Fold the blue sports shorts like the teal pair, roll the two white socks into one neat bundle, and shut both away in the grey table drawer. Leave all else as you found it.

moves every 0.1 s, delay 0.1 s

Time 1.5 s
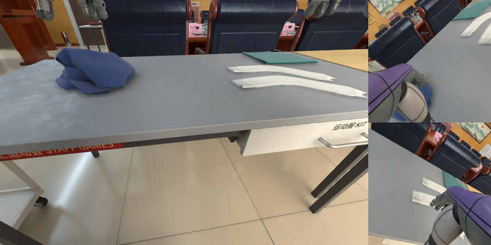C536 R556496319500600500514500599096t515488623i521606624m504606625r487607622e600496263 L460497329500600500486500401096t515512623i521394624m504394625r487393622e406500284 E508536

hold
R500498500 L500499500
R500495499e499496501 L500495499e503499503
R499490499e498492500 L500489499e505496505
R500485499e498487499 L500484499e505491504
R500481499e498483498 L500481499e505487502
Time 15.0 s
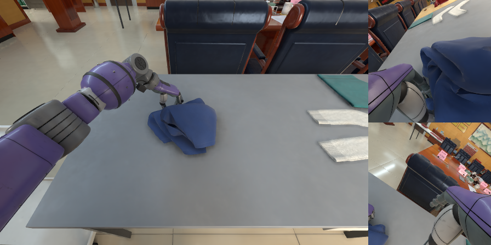C548 R543497348500600500501500600096t515488623i521606624m504606625r487607622e589497288 L490607368505599487406500466021t515473625i521439626m504436626r488439622e439556300 E500549

Lt500493500i500507500m500506500r500505500
Lt500494500i500507500m500506500r500505500
Lt500494500i500506500m500505500r500505500
Lt500493499i500508498m500505500r500505500
Lt500492499i500507498m500505500r500505500
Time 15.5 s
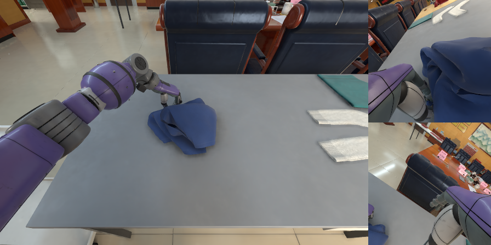C548 R543497348500600500501500600096t515488623i521606624m504606625r487607622e589497288 L490607368505599487406500466006t515467625i521448626m504444626r488447622e439556300 E500549

Lt500497499m500505500r500506500
Lm500506500r500505500
Lm500506499
Lm500507499
Lt501486496i499506498m500504498
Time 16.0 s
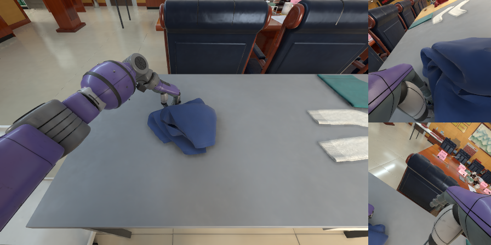C548 R543497348500600500501500600096t515488623i521606624m504606625r487607622e589497288 L491607368505599487406500466002t515467625i521451625m504450626r488453622e439556300 E500549

Lt503469487i498515493m501508495
Lt506455476i497524487m501512492
Lt506454473i497526485
hold
L500502500
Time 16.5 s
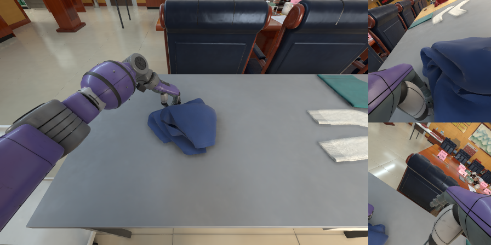C548 R543497348500600500501500600096t515488623i521606624m504606625r487607622e589497288 L490607368505599487406500466000t516464624i521451625m508451625r488453622e439556300 E500549

hold
Lm497512493
L500502499
hold
hold
Lt507456474
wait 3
L501502499
hold
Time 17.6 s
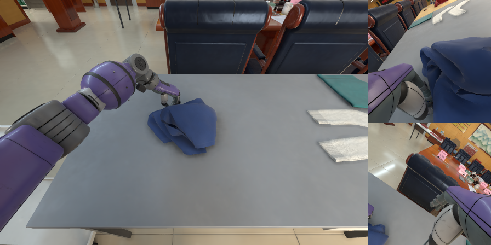C548 R543497348500600500501500600096t515488623i521606624m504606625r487607622e589497288 L490607367505599487406500466000t515463624i521450625m504452624r488453622e439556300 E500549

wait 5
L500502499
hold
Li496528484
hold
hold
hold
L499497502501500500500
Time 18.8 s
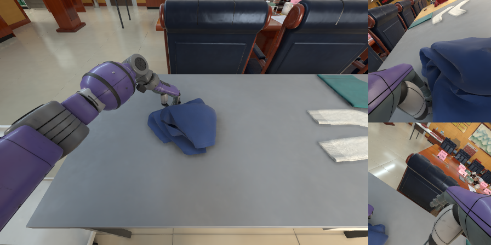C548 R543497348500600500501500600096t515488623i521606624m504606625r487607622e589497288 L490607367505599487406500466000t515462624i522450625m504452624r488453622e438556300 E500549

L498492504502499501500
L497484507503498501500t506459477i496526486m501511494
L496477508504497501500t504466483i497522489m501509496
L495473506505497500500t503473488i497517492m501506497
L494473504504497499500t502478492i498515494m500505498
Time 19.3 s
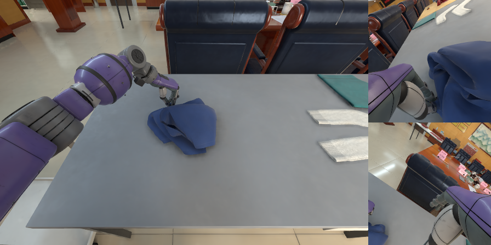C548 R543497348500600500501500600096t515488623i521606624m504606625r487607622e589497288 L489598370504600494407501462000t515462624i522450626m506451625r488453622e434553300 E500549

L494473502504496498500
L495473501504496497500
L495474501503496497500t504475490i500517493m501506497
L495474501503496497500t504471487i500520491m501507496e486491497
L495474501503497496500t505467483i499522489m501509495
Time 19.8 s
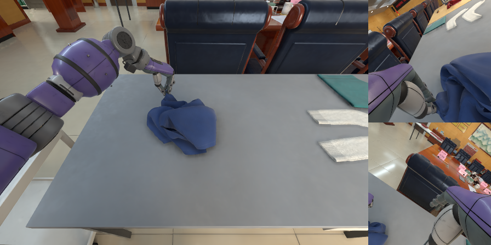C548 R543497348500600500501500600096t515488623i521606624m504606625r487607622e589497288 L486583371509600501411508456000t515462625i520450625m504451625r488453622e426550298 E500549

L495473500504497496500t505463480i498524488m501510494
L496474500504496497500t506459477i496526486m501511494
L496475500503496497500t506456473i496528484m502512493
L496479500502497497500
L498486499
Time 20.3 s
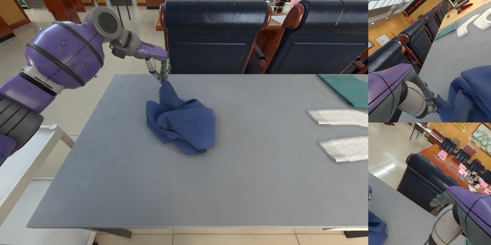C548 R543497348500600500501500600096t515488623i521606624m504606625r487607622e589497288 L484570372515599508415517451000t516461624i522450626m505452625r488453622e421547297 E500549

L499493500i496529484
L499498500501500500500
hold
hold
hold
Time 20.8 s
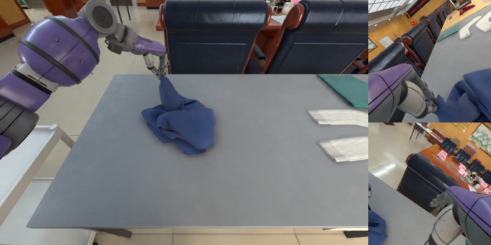C548 R543497348500600500501500600096t515488623i521606624m504606625r487607622e589497288 L483568372515598509415517451000t516461624i521450626m504452625r488453622e420547296 E500549

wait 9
L500499500
L498493500500499499500
L496485499501499497500
L493475497503499495500
L491467496504499494500
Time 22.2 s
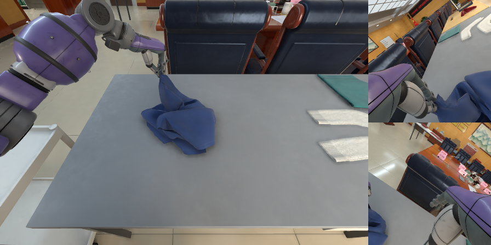C548 R543497348500600500501500600096t515488623i521606624m504606625r487607622e589497288 L482562371519598511416522450000t516461624i522450626m504452625r488453622e418546296 E500549

L491463496504498493500
L492463496504498493500e487489495
L491461496505498493500
L492462495504498494500
L494463495504498494500
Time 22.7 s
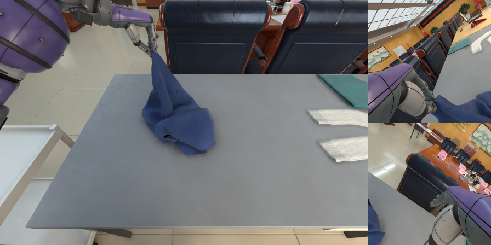C548 R543497348500600500501500600096t515488623i521606624m504606625r487607622e589497288 L478543369529594519421535449000t515461624i522449626m504452625r488453622e412540293 E500549

L495462495504498493500
L495462494504498493500
L497463494504498493500
L498463494505498493500
L499463494505498494500
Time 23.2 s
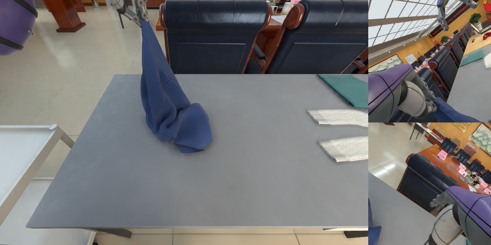C548 R543497348500600500501500600096t515488623i521606624m504606625r487607622e589497288 L476520366541587529429550450000t515461624i522449626m504452625r488453622e409536292 E500549

L499462493504498495500
L500462492504498495500e497485499
L500463492504498494500
L500463492504498494500
L500463492504498495500
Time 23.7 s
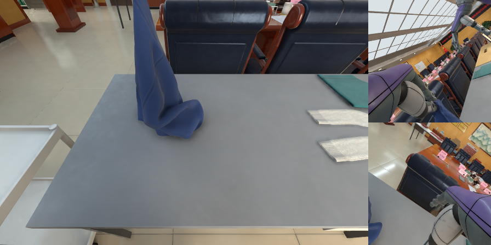C548 R543497348500600500501500600096t515488623i521606624m504606625r487607622e589497288 L476501363547580536436560451000t515461624i522449626m504452625r488453622e408529292 E500549

L501462491504498495500
L501463490504498494500
L502465490504498495500
L501472492503498496500
L501480495502499497500
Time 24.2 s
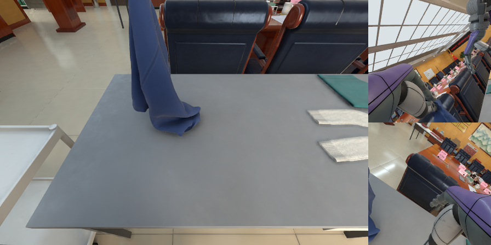C548 R543497348500600500501500600096t515488623i521606624m504606625r487607622e589497288 L477482358553573544444569454000t515461624i522449626m504452625r488453622e409522292 E500549

L501490498
L500497499501500499500
hold
L500500500
hold
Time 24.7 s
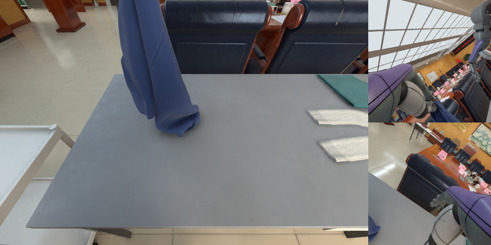C548 R543497348500600500501500600096t515488623i521606624m504606625r487607622e589497288 L477478357554570546446571455000t515461624i522449626m504452625r488453622e410521293 E500549

hold
hold
hold
L501500499
hold
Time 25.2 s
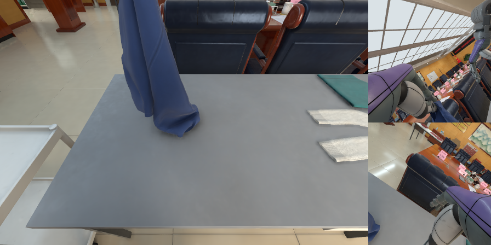C548 R543497348500600500501500600096t515488623i521606624m504606625r487607622e589497288 L477478357554570545446571455000t515461624i522449626m504452625r488453622e410521293 E500549

hold
hold
hold
hold
hold
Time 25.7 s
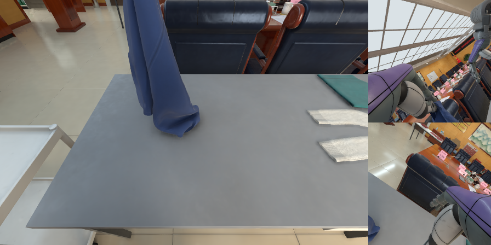C548 R543497348500600500501500600096t515488623i521606624m504606625r487607622e589497288 L477478357554571545446571455000t515461624i522449626m504452625r488453622e410521293 E500549

hold
hold
hold
L500499500
hold
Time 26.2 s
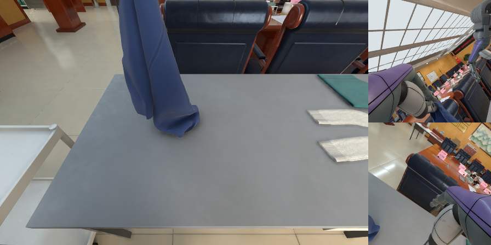C548 R543497348500600500501500600096t515488623i521606624m504606625r487607622e589497288 L477478357554571545446571455000t515461624i522449626m504452625r488453622e410521293 E500549

hold
hold
hold
hold
hold
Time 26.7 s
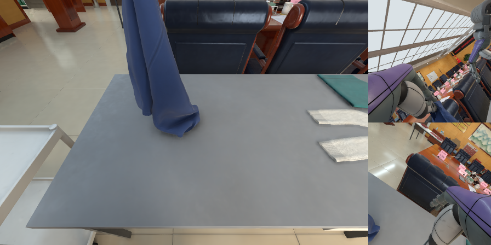C548 R543497348500600500501500600096t515488623i521606624m504606625r487607622e589497288 L477478358554571545446571455000t515461624i522449626m504452625r488453622e410521293 E500549

hold
hold
hold
hold
hold
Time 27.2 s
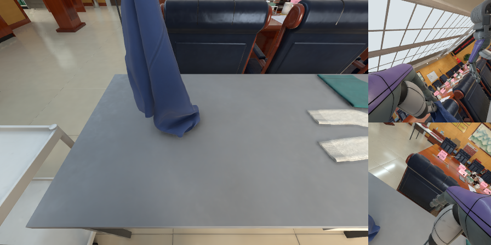C548 R543497348500600500501500600096t515488623i521606624m504606625r487607622e589497288 L477478357554571545446571455000t515461624i522449626m504452625r488453622e410521293 E500549

hold
hold
hold
hold
hold
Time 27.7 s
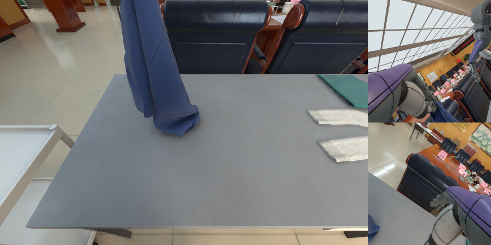C548 R543497348500600500501500600096t515488623i521606624m504606625r487607622e589497288 L477478357554571545446571455000t515461624i522449626m504452625r488453622e410521293 E500549

hold
hold
hold
hold
hold
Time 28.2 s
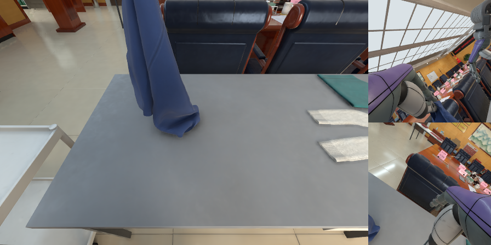C548 R543497348500600500501500600096t515488623i521606624m504606625r487607622e589497288 L477478357554571545446571455000t515461624i522449626m504452625r488453622e410521293 E500549

hold
hold
hold
hold
hold
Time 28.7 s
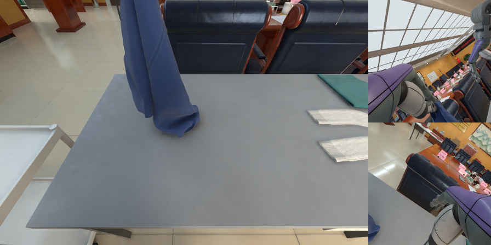C548 R543497348500600500501500600096t515488623i521606624m504606625r487607622e589497288 L477478357554571545446571455000t515461624i522449626m504452625r488453622e410521293 E500549

hold
hold
hold
hold
hold
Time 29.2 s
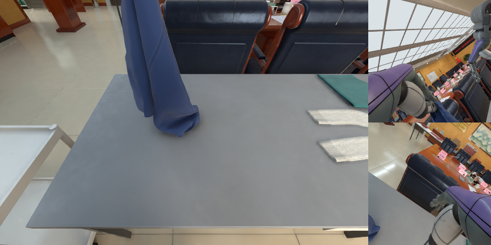C548 R543497348500600500501500600096t515488623i521606624m504606625r487607622e589497288 L477478357554571545446571455000t515461624i522449626m504452625r488453622e410521293 E500549

hold
hold
hold
R503502499500500503500t500503501i500497501m500497500r500497500 L500495500500501500500
R505504497500500506500t500508501i500492501m500491500r500491500 L499491499500502500500
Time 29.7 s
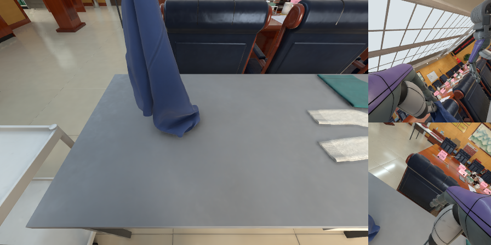C548 R543497348499600500500500600096t515488623i521606624m504606625r487607622e590497288 L477478358554571545446571455000t515461624i522449626m504452625r488453622e410521293 E500549

R509506495500500509500t500512501i500489501m500488500r500488500 L500485498501504499500
R511508494500500511500t500512500i500488500m500488500r500488500 L500482498501505498500
R512509494500500513500t500505501i500498500m500499500r500495500 L500480497501505498500
R512510494500500514500t501520500i500489501m500494500r500496500 L500481496501505498500
R511510494500499513500t500503500i500497500m500496500 L501482494501506498500
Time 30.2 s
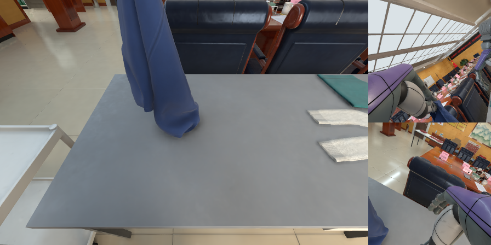C548 R548501345479598500500500600077t515502625i521593626m504594625r488592622e601506283 L477469356560569542444573460000t515461624i522449626m504452625r488453622e414515295 E500549

R510510494500499513500t500514499i500492500m500495500 L501484494501506499500
R509510494499500513500t499493499i500503499m500499500r500499500 L500484494502505499500e504488500
R508511494499500514500 L500486493501506498500
R506512495500500514500 L500488492501506498500
R505512495500500513500i500501500 L501491493501506498500
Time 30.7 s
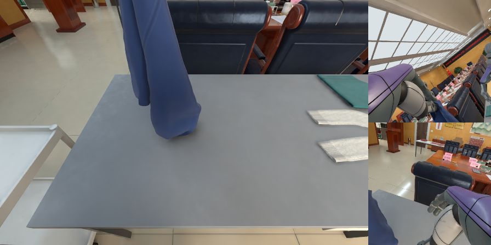C548 R552508342453588500500500600069t515506624i521589625m504589625r488590622e611517276 L478461352567566535442575469000t515461624i522449626m504452625r488453622e417511295 E500549

R505512495500500513500 L501492493501506498500
R503513495500500513500 L501493492501507499500
R502515494500500513500 L501494493500509500500
R502516494500500513500 L501496493500510500500
R502517494499500514500 L501496492500511500500
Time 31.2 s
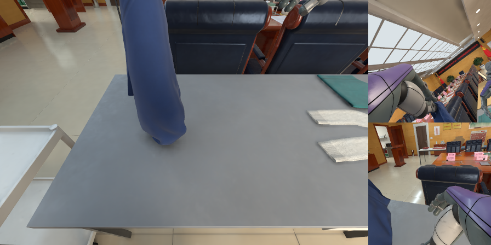C548 R553514339435576500500499600070t515505624i521589625m504589625r488590622e619527265 L479458349572564527440576477000t515461624i522449626m504452625r488453622e421508297 E500549

R501517494499500514500 L501496492500511500500
R501517495500500513500 L502496491500511500500
R500518495500499513500 L502497490500510500500
R500518495500499514500 L503497489500510500500
R500519495500500514500 L503497488500511500500
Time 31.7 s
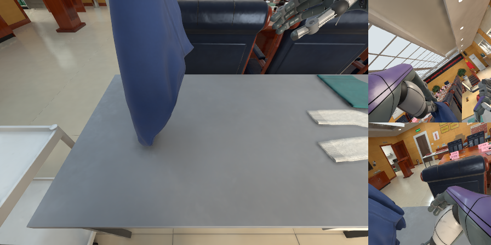C548 R553523336418557500499500600070t515505624i521589625m504589625r488590622e625532252 L480456343576564512436577490000t515460624i522449626m504452625r488453622e426504298 E500549

R499519495500500513500 L503497488500511500500
R499519495499500513500 L503498488500511500500
R498519495499500513500 L503498488499511500500
R498519496500500513500 L503498488500510500500
R498516497500500510500 L502499489500508500500
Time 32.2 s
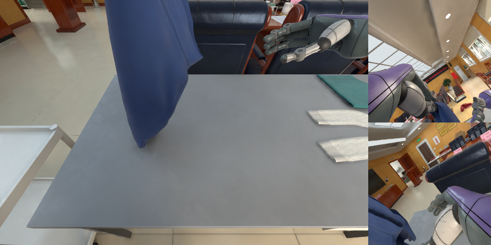C548 R551533334406534499499500600070t515505624i521589625m504589625r488590622e627533242 L482455336577564496436577503000t515460624i522449626m504452625r488453622e431501298 E500549

R498510498500500507500 L501500493500505500500
R498505499 L500500497500503500500
hold
hold
hold
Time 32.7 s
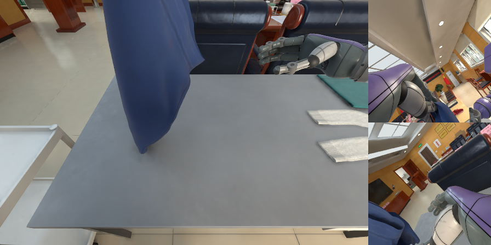C548 R551536333403526500500500600070t515505624i521589625m504589625r488590622e627534241 L482455333576564491436577508000t515460624i522449626m504452625r488453622e432500298 E500549

hold
R501500500
R501500499
hold
hold
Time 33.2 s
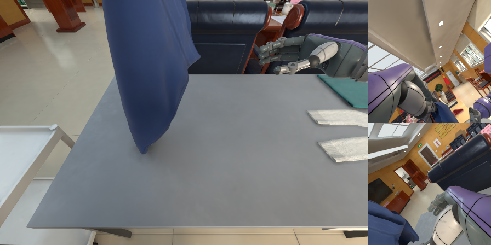C548 R551536333403526500499500600070t515505624i521589625m504589625r488590622e627534241 L482455333576564491436577508000t515460624i522449626m504452625r488453622e432500298 E500549

hold
hold
hold
hold
hold
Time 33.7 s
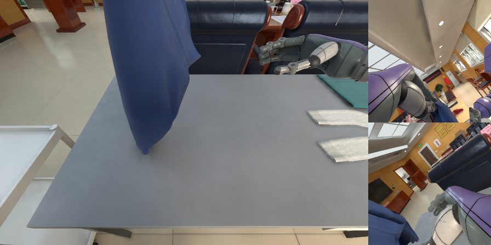C548 R551536333403526500499500600070t515505624i521589625m504589625r488590622e627534241 L482455333576564491436577508000t515460624i522449626m504452625r488453622e432500298 E500549

hold
hold
hold
hold
hold
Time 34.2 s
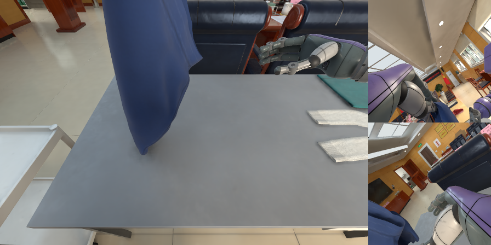C548 R551536333403526500499500600070t515505624i521589625m504589625r488590622e627534241 L482455333576564491436577508000t515460624i522449626m504452625r488453622e432500298 E500549

hold
hold
hold
hold
hold
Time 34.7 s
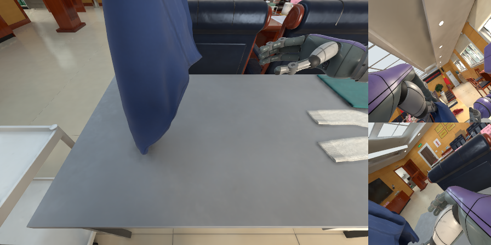C548 R551536333403526500499500600070t515505624i521589625m504589625r488590622e627534241 L482455333576564491436577508000t515460624i522449626m504452625r488453622e432500298 E500549

hold
hold
hold
hold
hold
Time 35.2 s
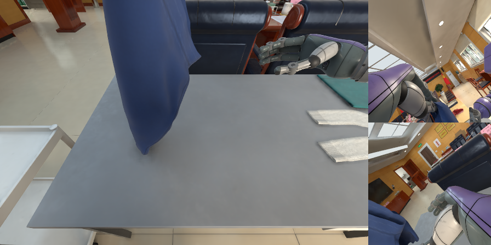C548 R551536333403526500499500600070t515505624i521589625m504589625r488590622e627534241 L482455333576564491436577508000t515460624i522449626m504452625r488453622e432500298 E500549

hold
hold
R497498505500498500500t500502500i500499500m500499500r500499500
R492497511500496500500t500506500i500495500m500495500r500495500
R487496517500492499500
